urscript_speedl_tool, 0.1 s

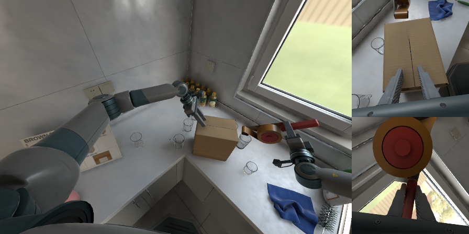R 557 485 404, 33 7 94, -61 -75 27, 22. L 164 557 496, 57 81 -12, -21 0 -98, 37. Base. Head 12 46. Camera 819, 0 72 69, 100 0 0

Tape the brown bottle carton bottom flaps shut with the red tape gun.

speedl(in_tool([0.091, -0.002, -0.001, -0.06, 0.03, -0.06]), a=5) # right
rq_move(255) # right
speedl(in_tool([0.000, 0.000, 0.000, 0.00, 0.00, 0.00]), a=5) # left
rq_move(179) # left
set_base([0.000, 0.000, 0.00])
set_head([0.00, 0.00])
